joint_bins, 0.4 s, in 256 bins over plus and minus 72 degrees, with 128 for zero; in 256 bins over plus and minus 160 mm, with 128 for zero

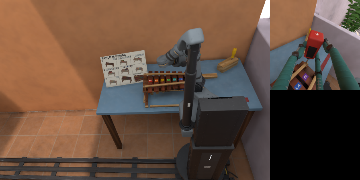R joints -31 -35 3 135 -91 120 -134, 426 54 382, 48 -81 -34, -29 -51 81, 59. Torso joints 746. Base. Camera -740 295 1329, 67 15 -73, 6 -99 -15

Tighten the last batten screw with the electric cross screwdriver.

128 128 128 128 128 128 128 101 128 128 128 128
